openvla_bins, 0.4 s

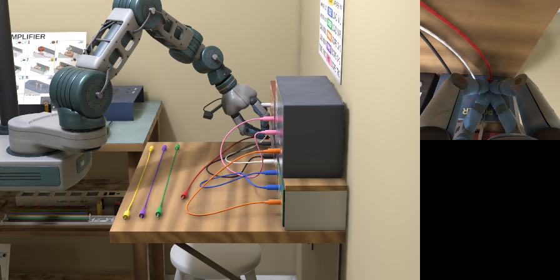R 151 -25 2015, 60 76 25, 53 -61 58, 5, tips 0 -14 155, 13 0 155, 0 9 153, -8 0 153. Base. Camera 604, -2 -96 -29

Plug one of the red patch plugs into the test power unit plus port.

136 128 127 126 142 80 0 128 128 128 128 128 128 128 128 128 128 128 128 128 128 128
